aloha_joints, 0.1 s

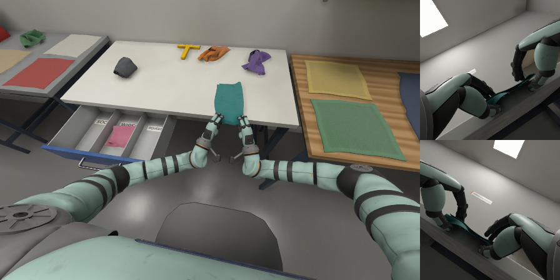R joints 56 33 -93 87 -45 -96 166, 540 -32 819, 90 37 -24, 26 0 97, 20, tips 13 23 105, 18 56 105, 4 56 105. L joints 34 30 -62 88 -79 -66 154, 541 46 818, 90 -37 -24, -26 0 -97, 16, tips 13 -25 105, 18 -53 106, 4 -53 105. Torso joints 202. Base. Head 10 50. Camera 158 13 1306, 49 11 -87, 17 -98 -3
[0.595, 0.516, -1.082, 1.530, -1.381, -1.146, 2.679, 0.20, 0.013, -0.025, 0.105, 0.018, -0.053, 0.106, 0.004, -0.053, 0.105, 0.984, 0.570, -1.624, 1.520, -0.787, -1.674, 2.889, 0.25, 0.013, 0.023, 0.105, 0.018, 0.056, 0.105, 0.004, 0.056, 0.105, 0.202, 0.000, 0.000, 0.000, 0.174, 0.872]

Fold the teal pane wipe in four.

[0.595, 0.519, -1.080, 1.536, -1.379, -1.144, 2.674, 0.09, 0.013, -0.030, 0.105, 0.018, -0.048, 0.106, 0.004, -0.049, 0.105, 0.986, 0.574, -1.622, 1.529, -0.785, -1.673, 2.883, 0.16, 0.013, 0.027, 0.105, 0.018, 0.052, 0.105, 0.004, 0.051, 0.105, 0.202, 0.000, 0.000, 0.000, 0.175, 0.872]
